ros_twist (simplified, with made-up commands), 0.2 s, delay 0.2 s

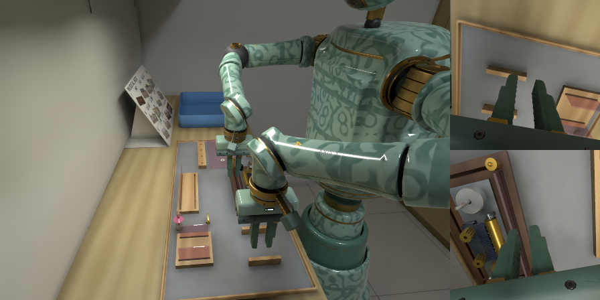R 410 17 96, 0 1 -100, 100 -2 0, 13. L 397 328 135, -1 0 -100, 100 -1 -1, 20. Base. Camera 528 703 570, -11 -86 -49, -99 11 3

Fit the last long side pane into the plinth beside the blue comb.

right_twist: {linear: {x: 0.221, y: -0.028, z: 0.001}, angular: {x: 0.00, y: 0.00, z: 0.02}}
right_gripper: {position: 0.018}
left_twist: {linear: {x: 0.000, y: 0.000, z: 0.000}, angular: {x: 0.00, y: 0.00, z: 0.00}}
left_gripper: {position: 0.020}
cmd_vel: {linear: {x: 0.000, y: 0.000}, angular: {z: 0.00}}
